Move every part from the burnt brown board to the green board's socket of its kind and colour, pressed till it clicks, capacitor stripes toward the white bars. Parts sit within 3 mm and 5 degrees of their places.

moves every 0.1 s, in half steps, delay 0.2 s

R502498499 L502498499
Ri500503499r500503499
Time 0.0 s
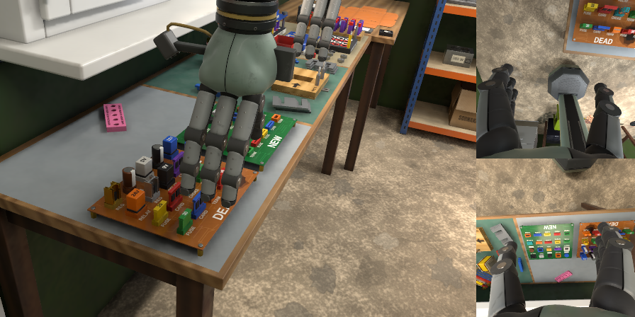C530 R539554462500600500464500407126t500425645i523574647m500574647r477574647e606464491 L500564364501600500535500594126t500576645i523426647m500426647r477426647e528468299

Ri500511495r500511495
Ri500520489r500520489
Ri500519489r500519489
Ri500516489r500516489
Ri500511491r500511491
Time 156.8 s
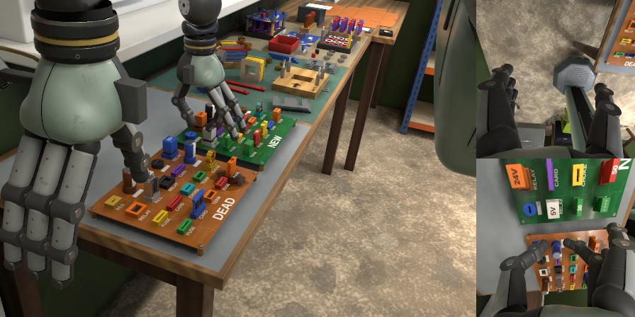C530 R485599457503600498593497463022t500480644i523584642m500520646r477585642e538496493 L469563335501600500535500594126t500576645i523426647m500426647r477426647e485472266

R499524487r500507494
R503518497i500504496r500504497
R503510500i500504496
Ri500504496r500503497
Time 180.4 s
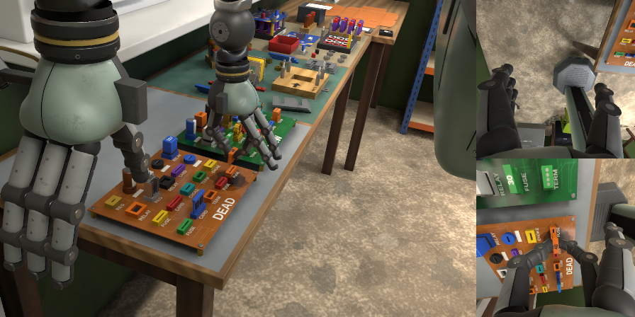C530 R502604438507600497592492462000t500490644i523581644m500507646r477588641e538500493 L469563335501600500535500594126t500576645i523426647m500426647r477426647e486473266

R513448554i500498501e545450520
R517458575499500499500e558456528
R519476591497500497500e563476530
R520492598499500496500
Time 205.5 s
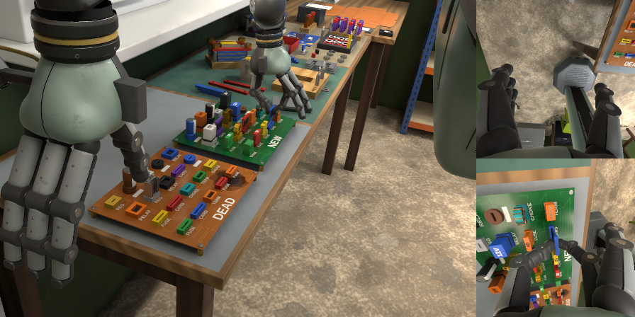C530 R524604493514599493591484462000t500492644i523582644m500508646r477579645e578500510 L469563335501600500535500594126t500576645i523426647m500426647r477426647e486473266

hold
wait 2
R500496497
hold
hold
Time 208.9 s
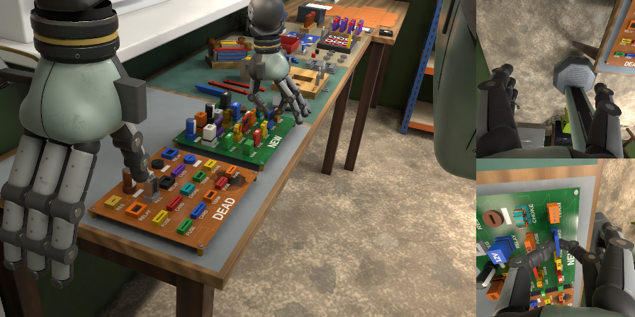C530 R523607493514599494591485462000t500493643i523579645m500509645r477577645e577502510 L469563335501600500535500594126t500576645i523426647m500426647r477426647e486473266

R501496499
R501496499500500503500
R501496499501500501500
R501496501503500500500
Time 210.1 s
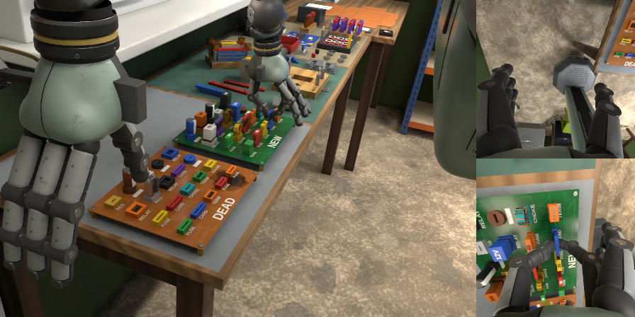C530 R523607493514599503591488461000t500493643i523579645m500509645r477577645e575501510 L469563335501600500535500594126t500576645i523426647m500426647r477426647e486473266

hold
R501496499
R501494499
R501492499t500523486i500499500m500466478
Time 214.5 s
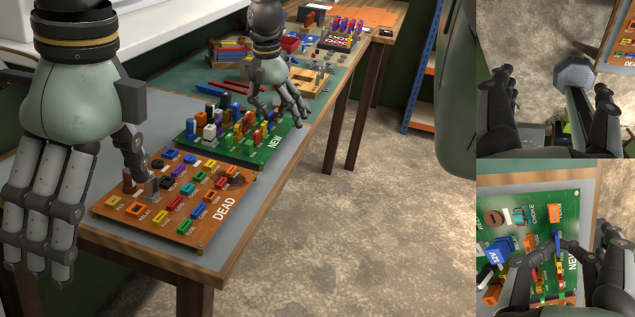C530 R523608493514599502591488461000t500494642i523578645m500509645r477577645e574501509 L469563335501600500535500594126t500576645i523426647m500426647r477426647e486473266

R503520500
R503520500
hold
R503512500
R503506500
R503504500
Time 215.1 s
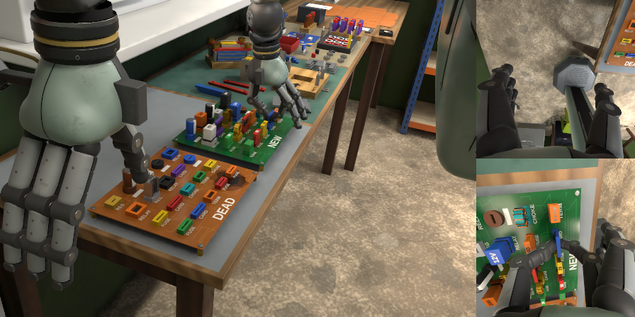C530 R523609493514599503591488461000t500495642i523578645m500510645r477577645e573501509 L469564335501600500535500594126t500576645i523426647m500426647r477426647e485473266

R503502500
R503502500
R503502500
hold
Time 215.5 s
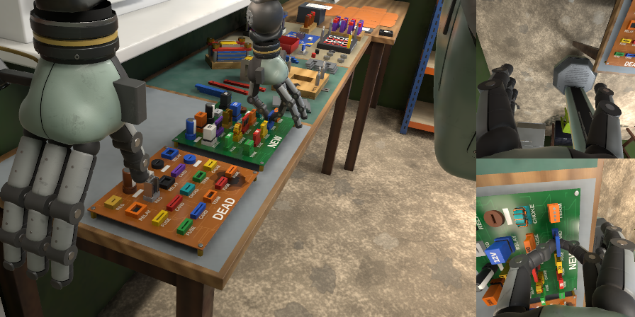C530 R523608493515599502591487461000t500494643i523578645m500510645r477577645e574501509 L469563335501600500535500594126t500576645i523426647m500426647r477426647e486473266

hold
R501500499501500501500
R503496497501500504500
hold
R501496499
hold
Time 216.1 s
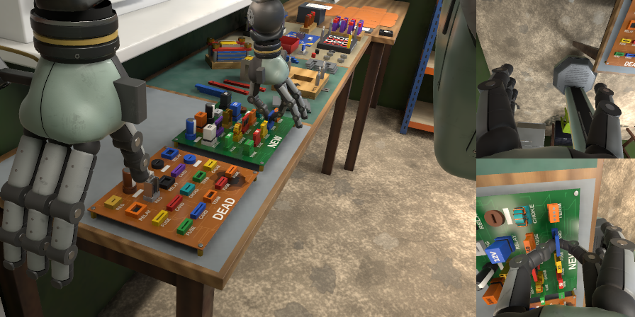C530 R523608493513599503592489461000t500493643i523578645m500509645r477577645e575501510 L469563335501600500535500594126t500576645i523426647m500426647r477426647e486473266

hold
R500498500t500512494m500481491
R500500500t500501500m500499500
R501500499t500499500m500501500
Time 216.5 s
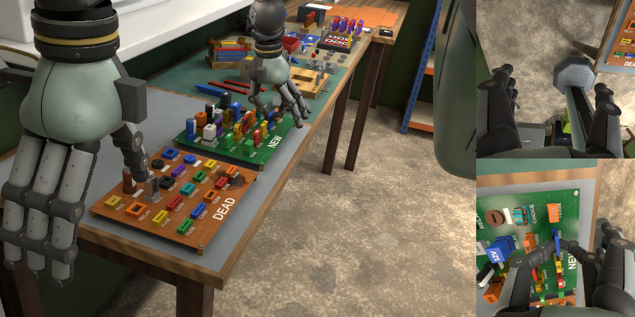C530 R523608493513599503592489461000t500493643i523578645m500509646r477577645e575501510 L469563335501600500535500594126t500576645i523426647m500426647r477426647e486473266

hold
Rt500499499m500500499
R501498499
R501496499t500495500i500502499m500504500r500502499
R501490499t500488501i500512493m500509500r500512494
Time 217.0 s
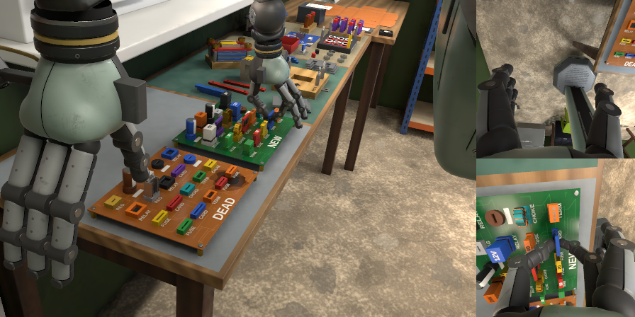C530 R523608493513599503592489461003t500491643i523578645m500512646r477577645e575501510 L469563335501600500535500594126t500576645i523426647m500426647r477426647e486473266

R497474494t500486501i500514492m500511500r500514492
R490460487i500514492m500507500r500514492
R471458464t500494501i500514491m500503501r500513491e466476491
R451464441501500501500i500511492r500510492e439474484
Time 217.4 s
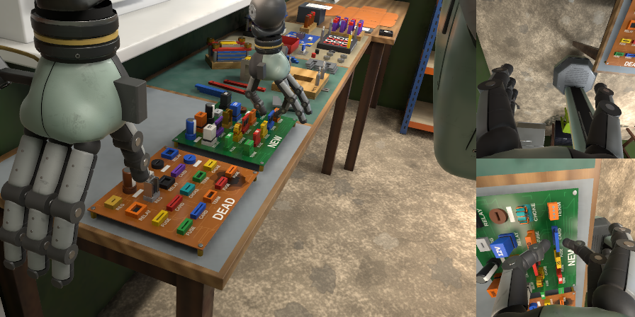C530 R523605493513599503592489461019t500482644i523586640m500519646r477587641e576501510 L469563335501600500535500594126t500576645i523426647m500426647r477426647e486473266

R437478427500500503500r500508494e425480478
R433492423e418490474
R434498424499500504500i500503497e418496468
R436500423500500506500e421498465
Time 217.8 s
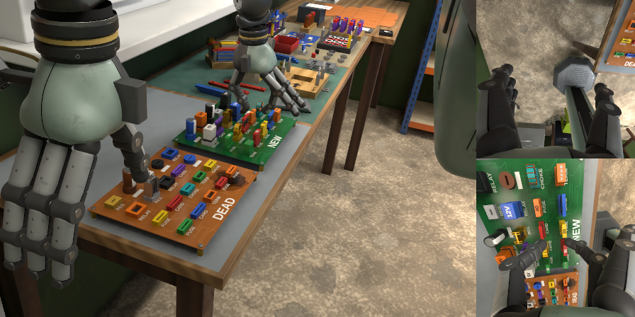C530 R513598482512599503592491461028t500477645i523600631m500522647r477600631e566496507 L469563335501600500535500594126t500576645i523426647m500426647r477426647e486473266

R436500423498500507500e426498461
R434498421499500507500i500504496e427502460
R433498423499500507500e430506457
R433498423499500507500e431508453
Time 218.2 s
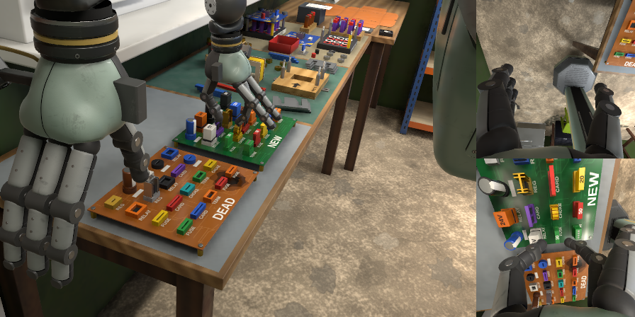C530 R497598463508600502592494461028t500476645i523600632m500522647r477602629e549495499 L469563335501600500535500594126t500576645i523426647m500426647r477426647e486473266

R434500424499500507500e436504448
R436498423499500507500
R436498423499500507500
R434498424499498507500
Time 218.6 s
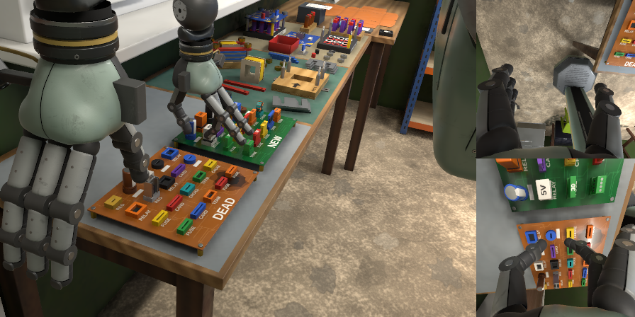C530 R482599446504600502592497461028t500476645i523600632m500522647r477602629e534496489 L469564335501600500535500594126t500576645i523426647m500426647r477426647e486473266

R434498424497498506500
R437498424499500504500
R441502431
R448506439500500503500
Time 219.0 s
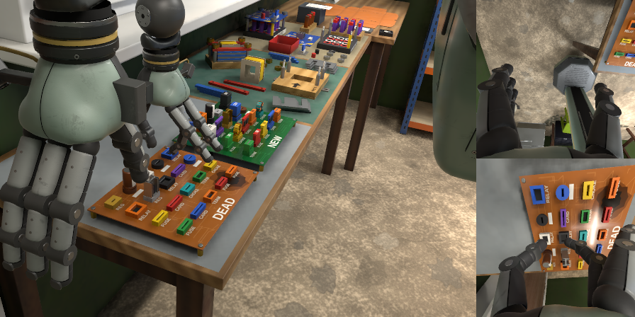C530 R468598429500600500592500462028t500476645i523600632m500522647r477602629e521498476 L469563335501600500535500594126t500576645i523426647m500426647r477426647e486473266

R464516457
R480522477
R493522493
R501518499
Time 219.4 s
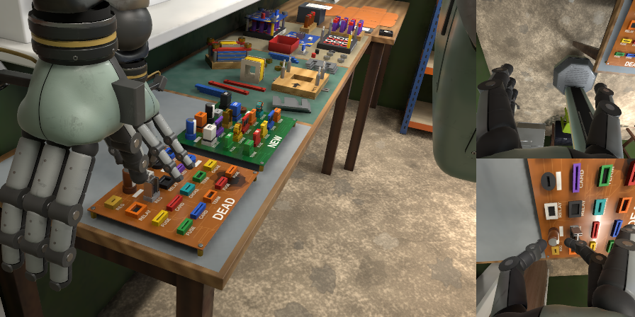C530 R458600418499600501592501462028t500476645i523600632m500522647r477602629e512501461 L469564335501600500535500594126t500576645i523426647m500426647r477426647e486473266

R503510503
hold
hold
hold
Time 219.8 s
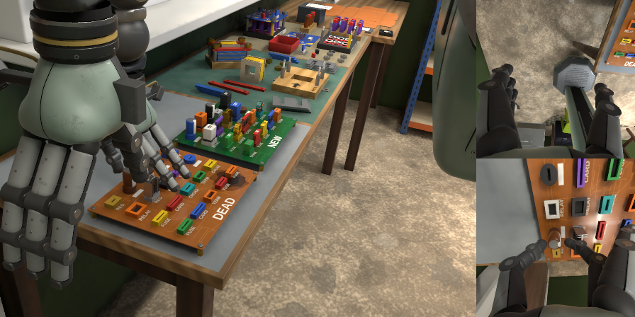C530 R457604417499600500592501462028t500476645i523600632m500522647r477602629e511503460 L469563335501600500535500594126t500576645i523426647m500426647r477426647e486473266

hold
hold
R503498503
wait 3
R501498501499500501500t500504500i500503498m500496500
R501500501t500505500m500494500
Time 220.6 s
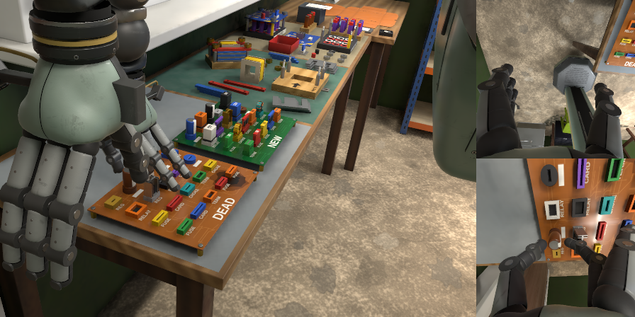C530 R457604417499600500592501462028t500476645i523600632m500522647r477602629e511503460 L469564335501600500535500594126t500576645i523426647m500426647r477426647e486473266

Rt500505500
Rt500505500m500494500
Rt500501499m500498499
Rt500513495i500498502m500479491r500498502
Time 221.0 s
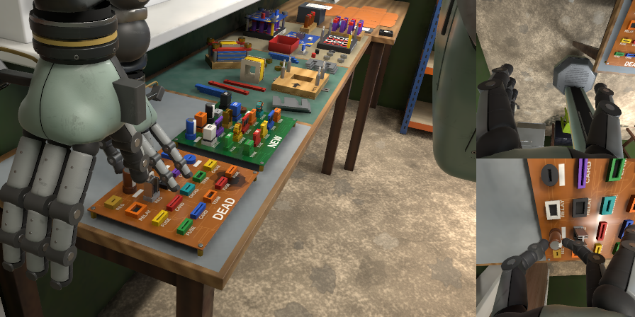C530 R457605418498600500592502462020t500480645i523602630m500518647r477602629e512503460 L469564335501600500535500594126t500576645i523426647m500426647r477426647e486473266

Rt500525488i500494505m500463478r500495504
Rt500533481m500454466r500494505
Ri500494505m500455467r500494505
Rt500533481i500494505m500454467r500494505
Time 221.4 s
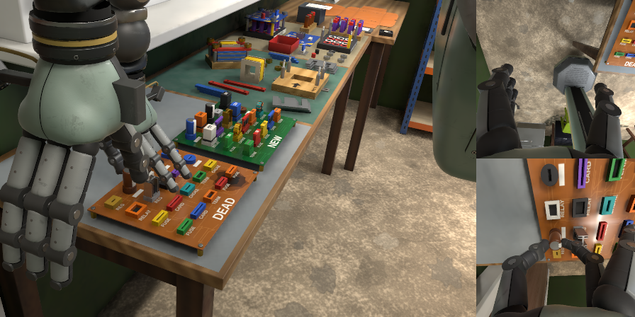C530 R457605418498600500592502462016t500482645i523599632m500515646r477599632e511503460 L469564335501600500535500594126t500576645i523426647m500426647r477426647e486473266

R503496500t500530483i500493505m500457470r500494505
Rt500525488i500493505m500463478r500493505
R503494500t500519492i500493504m500471485r500493505
Rt500515494i500493504m500476489r500496503
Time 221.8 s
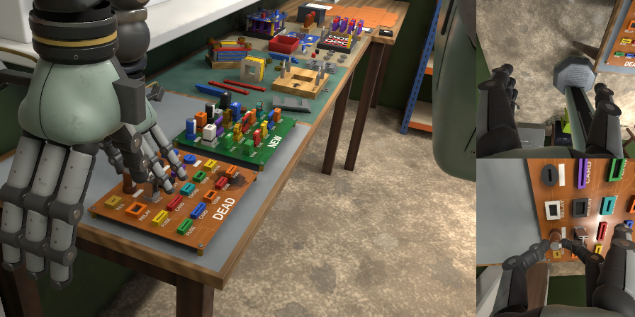C530 R457605418498600500592502462015t500483644i523591638m500515646r477592638e511504460 L469564335501600500535500594126t500576645i523426647m500426647r477426647e486473266

hold
Ri500495502
Ri500496502r500501499
Ri500496502
R503492500i500496502
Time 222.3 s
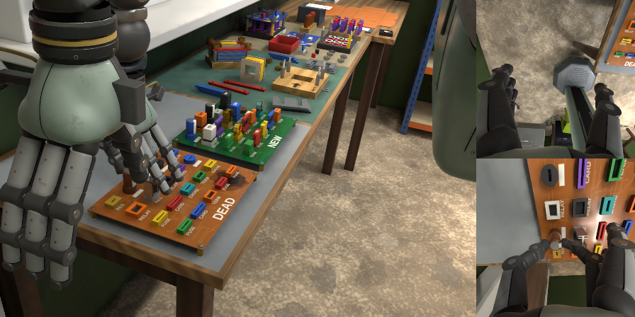C530 R457605418498600500592502462016t500482645i523584642m500515646r477587642e512503460 L469564335501600500535500594126t500576645i523426647m500426647r477426647e486473266

R503488500
R503482500t500518493m500474487r500505497
R503476500t500521490i500499500m500469483
R503472500t500524488m500465479
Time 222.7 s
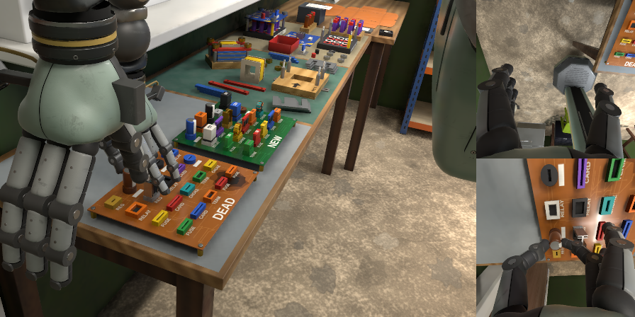C530 R457604418498600500592502462016t500482645i523579645m500515646r477584643e512503461 L469564335501600500535500594126t500576645i523426647m500426647r477426647e486473266

R504476501t500519492i500498500m500471486r500501499e500484497
R504470507t500515494i500499500m500476489e504478504
R510458516e510472513
R522454537i500501500r500498501
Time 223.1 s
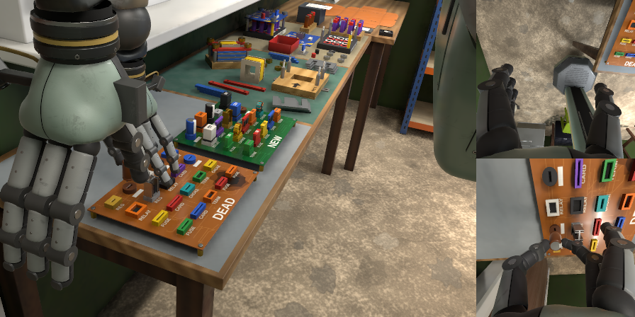C530 R457599417498600500592502462015t500483644i523577645m500515646r477588641e512500461 L469563335501600500535500594126t500576645i523426647m500426647r477426647e486473266

R537458564r500497502
R547472585
R550486594499500499500
R551496595
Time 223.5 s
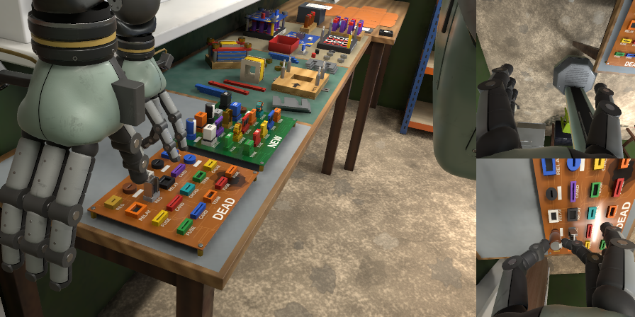C530 R461591425498600500592502462016t500482644i523577645m500516647r477586642e517494469 L469564335501600500535499594126t500576645i523426647m500426647r477426647e486473266

R554500595500500497500r500501499
R553500594e562492557
R553498597499500499500
R554498595m500475488r500498501
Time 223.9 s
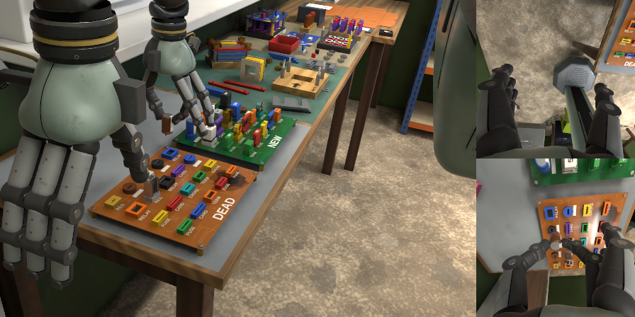C530 R472589445499600499592501462016t500482644i523577645m500516647r477584643e530493485 L469564335501600500535500594126t500576645i523426647m500426647r477426647e486473266

R554498595500500497500
R554500595
R553500594500500497500r500498501
R553498594e559500529
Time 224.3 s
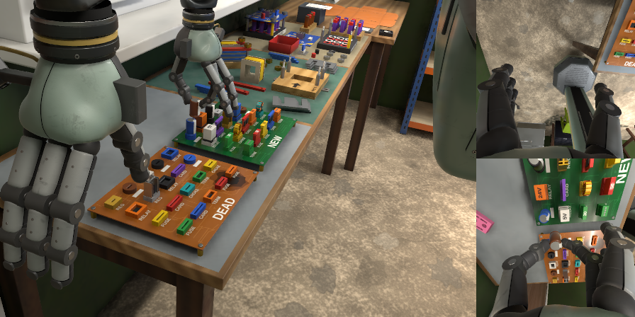C530 R483589466500600499592500462016t500482644i523577645m500516647r477584643e546492497 L469563335501600500535500594126t500576645i523426647m500426647r477426647e486473266

R553498594500500497500e558498525
R553498594r500498501e559504523
R554500595e556508520
R550508591e549510516
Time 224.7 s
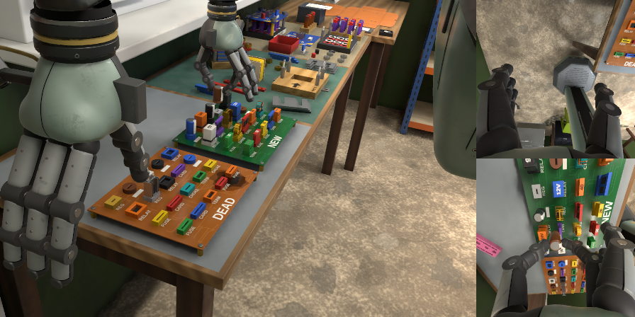C530 R494589487501600498592498462016t500482644i523577645m500516647r477582643e560492504 L469563335501600500535500594126t500576645i523426647m500426647r477426647e486473266

R546524581e537516512
R536538563
R524546538
R514544520
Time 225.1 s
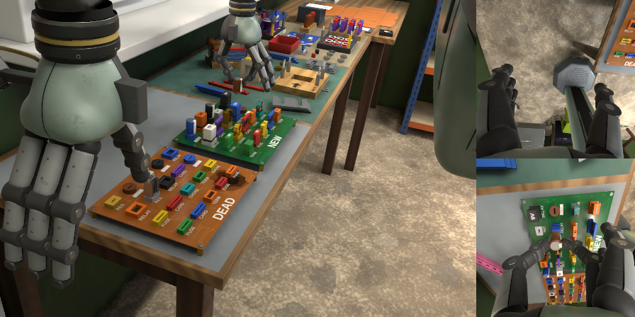C530 R504592507502600498592498462016t500482644i523577645m500516647r477581644e572495508 L469563335501600500535500594126t500576645i523426647m500426647r477426647e486473266

R504530504
R501516499
hold
hold
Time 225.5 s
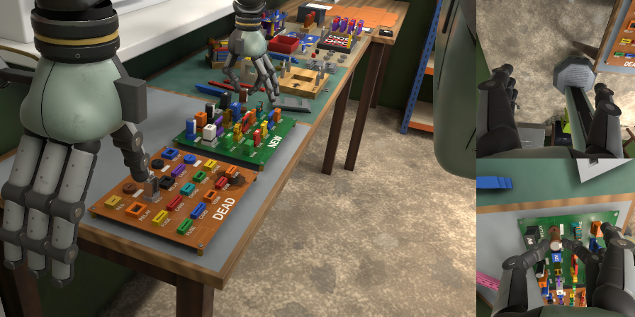C530 R507600513502600498592498462016t500482644i523577645m500516647r477581644e573499509 L469563336501600500535500594126t500576645i523426647m500426647r477426647e486473266

hold
hold
R500498497
hold
R500498497
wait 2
